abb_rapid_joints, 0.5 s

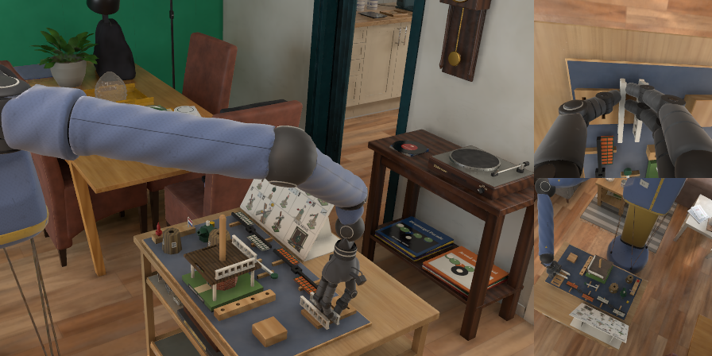R joints 86 43 -122 72 -60 10 -54, 814 -475 59, -10 0 -100, -99 8 10, 5, tips 0 -14 176, 15 13 178, -15 13 178. Torso joints 920. Base. Camera -174 -1420 1126, 55 71 -44, 80 -60 4
MoveAbsJ [85.7,42.5,-121.9,72.1,-60.3,9.8,-53.5], vmax, fine, tool0;
g_MoveTo 4.7;
Set_thumb [0.0,-14.4,176.2];
Set_index [15.2,12.7,177.8];
Set_middle [-15.2,12.9,177.5];
Set_torso [920.4];
Set_base [0.0,0.0,0.0];

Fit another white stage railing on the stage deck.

MoveAbsJ [88.4,43.1,-122.1,75.0,-62.1,9.8,-53.7], vmax, fine, tool0;
g_MoveTo 0.0;
Set_thumb [0.0,-1.9,170.7];
Set_index [15.2,4.4,174.3];
Set_middle [-15.2,4.4,174.2];
Set_torso [919.4];
